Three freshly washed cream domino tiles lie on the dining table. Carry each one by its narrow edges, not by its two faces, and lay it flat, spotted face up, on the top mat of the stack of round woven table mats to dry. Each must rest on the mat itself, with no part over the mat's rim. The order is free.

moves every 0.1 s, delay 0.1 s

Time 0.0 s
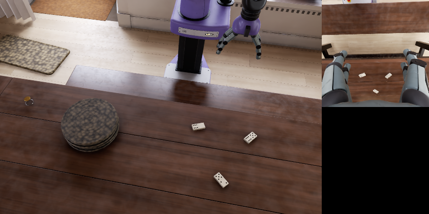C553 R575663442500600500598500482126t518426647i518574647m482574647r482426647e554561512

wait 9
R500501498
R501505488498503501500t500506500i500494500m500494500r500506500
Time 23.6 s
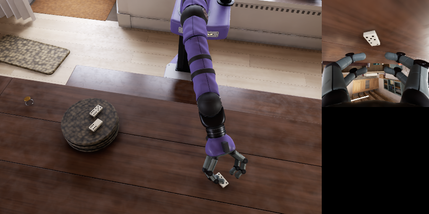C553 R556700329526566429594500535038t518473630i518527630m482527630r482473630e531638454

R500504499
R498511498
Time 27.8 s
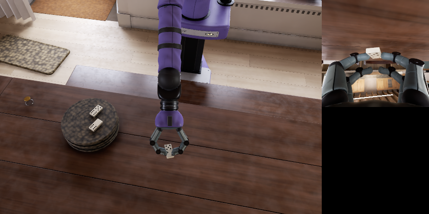C553 R507693348499565424600500499021t518482631i518519631m482514630r482486630e512608467

R455491521500510500500
R454492521501510500500
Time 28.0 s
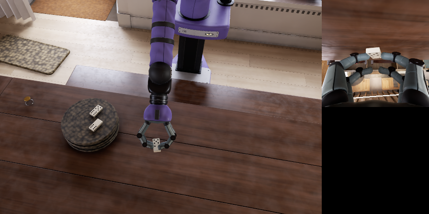C553 R496691353494565424600500491021t518482631i518519631m482514630r482486630e509605470

R454492521501511500500
R453491521500511500500
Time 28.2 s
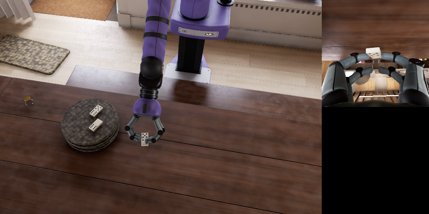C553 R485689358488566425599500484021t518482631i518519631m482514630r482486630e507602472

R454491521500510501500
R453492521500510501500
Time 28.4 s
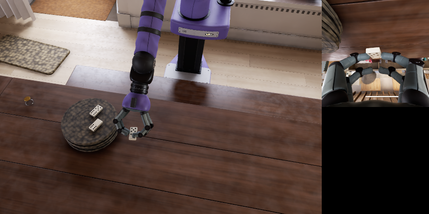C553 R475687362482566427597500475021t518482631i518519631m482514630r482486630e505600475

R454491521500510500500
R452492521500511500500
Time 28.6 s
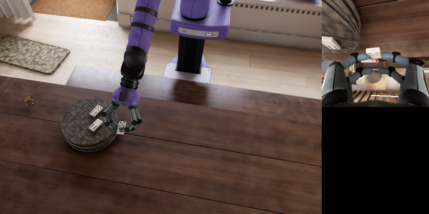C553 R464685367476565428595500468021t518482631i518519631m482514630r482486630e503598477

R453492521500511500500
R453494521501510500500
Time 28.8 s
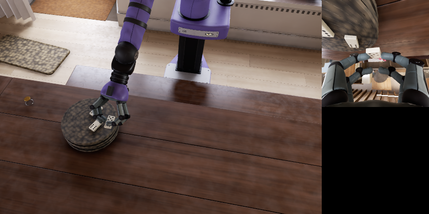C553 R453684372470565430592500461021t518482631i518519631m482514630r482486630e501597479

R453495522500510500500
R454498521500510500500
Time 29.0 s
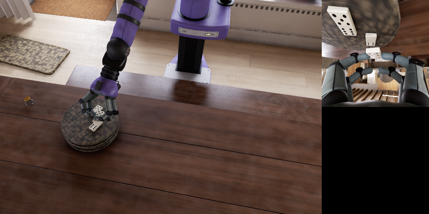C553 R443682376465566433589500454021t518482631i518519631m482514630r482486630e498597481

R462502517500507501500
R470508514500503501500
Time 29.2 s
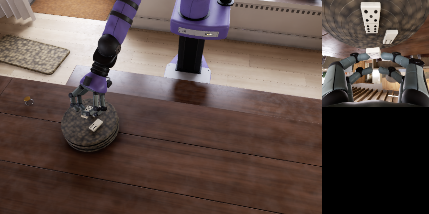C553 R433682381460566436585500447021t518482631i518519631m482514630r482486630e496598482

R483508508
R494502503
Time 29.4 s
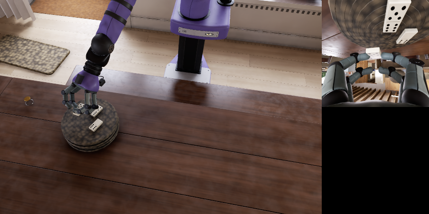C553 R426684384458566437583500445021t518482631i518519631m482514630r482486630e492600483

R500499501
hold
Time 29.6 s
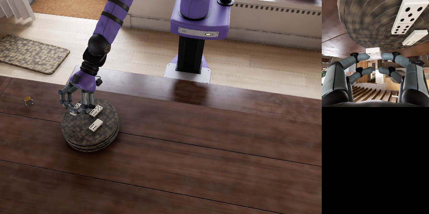C553 R423684385458565437583500444021t518482631i518519631m482514630r482486630e490601484

hold
hold
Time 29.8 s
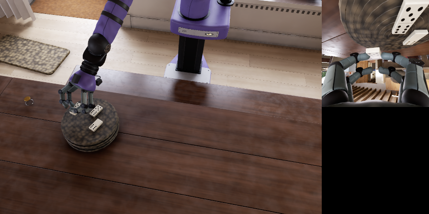C553 R423684385458565437583500445021t518482631i518519631m482514630r482486630e490601484

hold
R501500496
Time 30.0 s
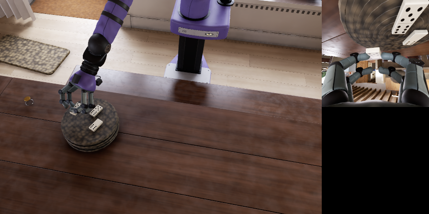C553 R424684385458565437583500445021t518482631i518519631m482514630r482486630e490601484

R501500495
hold
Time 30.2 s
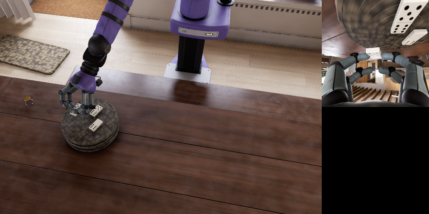C553 R424684384458565437583500445021t518482631i518519631m482514630r482486630e491602483

hold
R499506502
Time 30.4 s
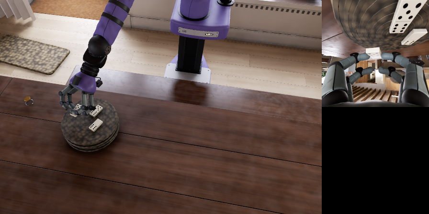C553 R424684384458565437583500445021t518482631i518519631m482514630r482486630e491602483

R499514502
R499516501
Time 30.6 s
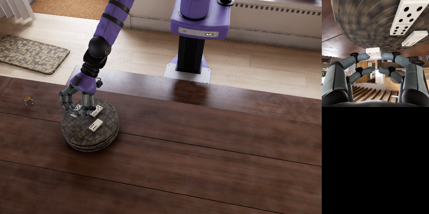C553 R424687384458565437583500445021t518482631i518519631m482514630r482486630e491603483

R500514500
R500511500
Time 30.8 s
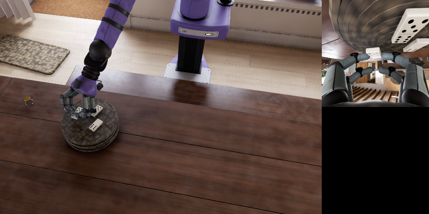C553 R424690384458565437583500445021t518482631i518519631m482514630r482486630e490604482

R500508500
R500504501
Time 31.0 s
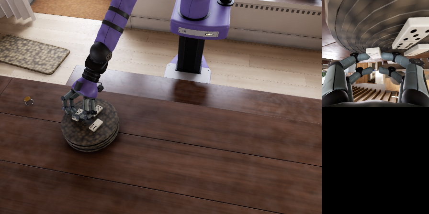C553 R424692384458565437583500445021t518482631i518519631m482514630r482486630e490606481

hold
hold
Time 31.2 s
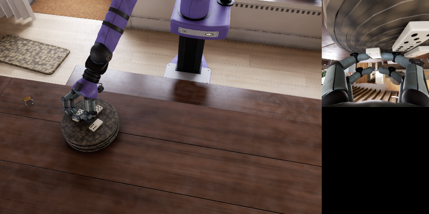C553 R424693384458565437583500445021t518482631i518519630m482514630r482486630e490607481

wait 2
Ri500497499
Rt500501500i500499500
Rt500499500i500501500m500501500r500499500
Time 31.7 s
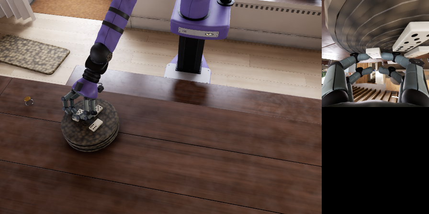C553 R424693384458565437583500445022t518482631i518519631m482514630r482486630e489606481

Rt500498500m500502500r500498500
R500499500t500498500i500502500m500503500r500497500
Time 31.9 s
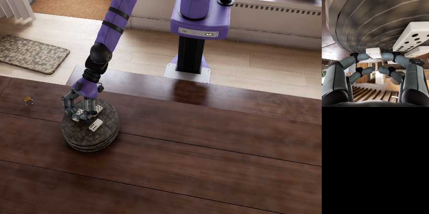C553 R424693384458565437583500445023t518481631i518520631m482515630r482486630e489606481

R501497500t500497500i500503500m500503500r500497500
R501487500t500494500i500506500m500507500r500493500
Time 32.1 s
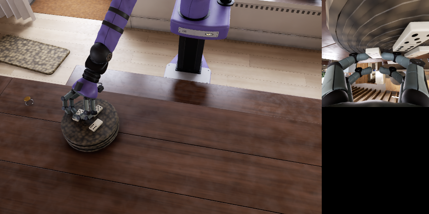C553 R424693384458566437583500445025t518480631i518521631m482516630r482484630e489606481

R502476502t500490500i500511500m500513501r500487501
R507466510t500489502i500511503m500514502r500486502
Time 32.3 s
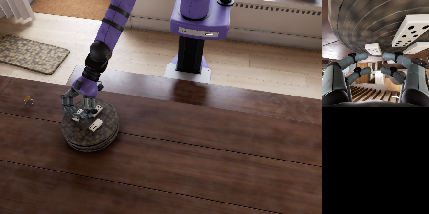C553 R424689384458565437583500445032t518476631i518524631m482520630r482480630e490605482

R514461518t500493501i500507500m500510501r500490501
R521462527
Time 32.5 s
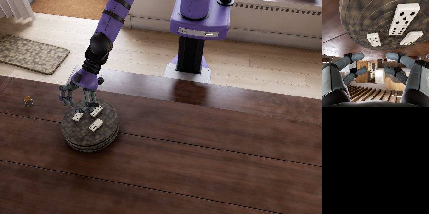C553 R426681387458565437583500445047t518469632i518531632m482529631r482471631e492599484

R524470532t500500499i500500499
R522477530m500501500r500499500
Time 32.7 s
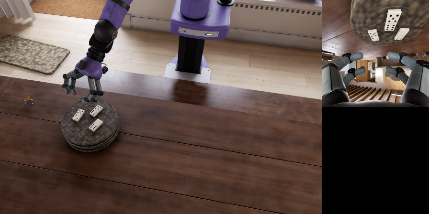C553 R431673394458565437583501445050t518467632i518533631m482532631r482468631e496590489

R518483524
R510491514
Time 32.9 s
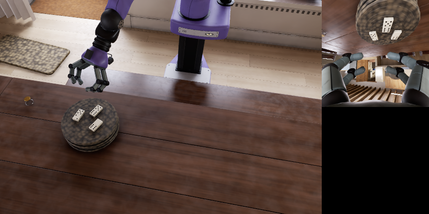C553 R436669400458565437583500445049t518468631i518532631m482532631r482468631e500582495

hold
hold
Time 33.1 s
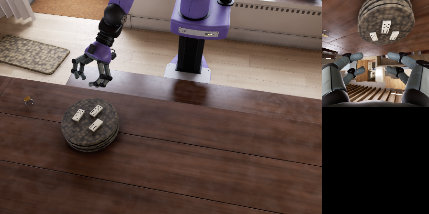C553 R437667402458565437583500445049t518468631i518532631m482532631r482468631e502578498

hold
hold
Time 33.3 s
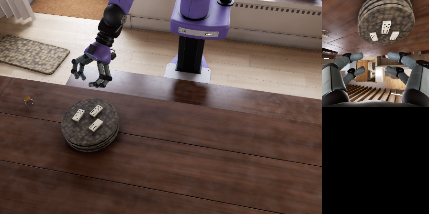C553 R437668402458565437583500445049t518468631i518532631m482532631r482468631e502578498

hold
R498499502
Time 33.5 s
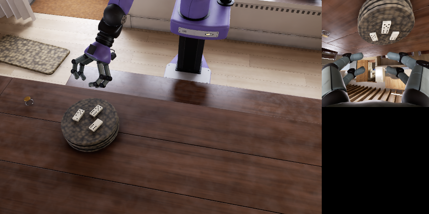C553 R437668402458565437583500445049t518468631i518532631m482532631r482468631e502578498

hold
hold
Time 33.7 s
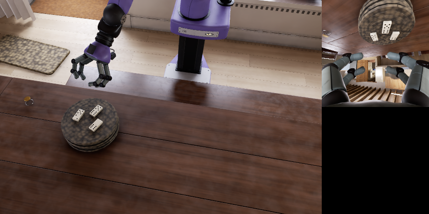C553 R436667403458565437583501445049t518468631i518532631m482532631r482468631e502578498

hold
R500499501
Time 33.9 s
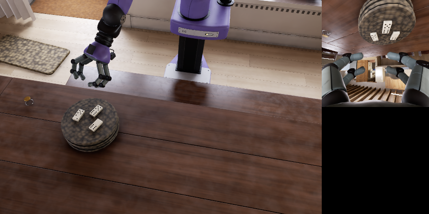C553 R437668402458565437583500445049t518468631i518532631m482532631r482468631e501578498

hold
R499500500
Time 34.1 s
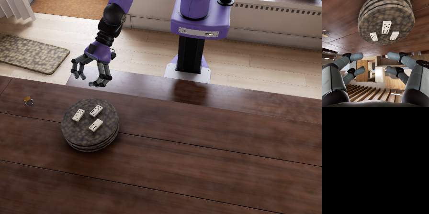C553 R437667403458565437583500445049t518468631i518532631m482532631r482468631e502578498

hold
hold
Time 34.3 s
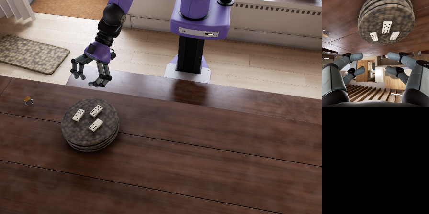C553 R437667403458565437583500445049t518468631i518532631m482532631r482468631e502578498

hold
hold
